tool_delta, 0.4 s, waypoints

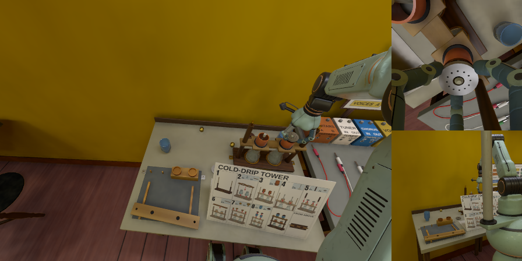R 405 546 396, 1 100 0, 95 -1 30, 44, tips 0 -27 146, 27 16 146, -27 16 146. Base. Head 6 52. Camera 1516, 0 79 61, 100 0 0

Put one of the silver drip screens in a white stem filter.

R500500513500500500486t500512496i483492493m517490493 B500500500
